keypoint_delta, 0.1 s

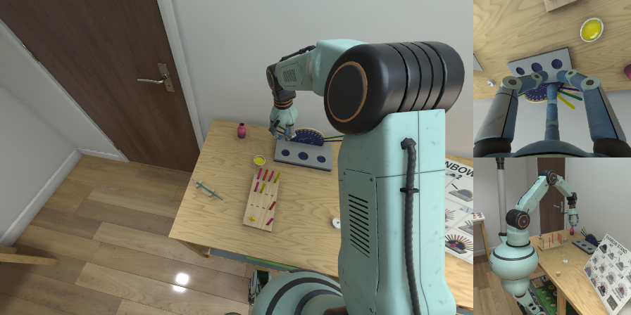R 186 566 470, 22 97 -9, -47 18 86, 16, tips 0 -16 147, 14 8 147, -14 8 146. Base. Head 12 57. Camera 756, 0 84 54, 100 0 0

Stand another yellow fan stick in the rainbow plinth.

R500507483492501489508499505t500500500i500500500m500500500 B500500500 E499499
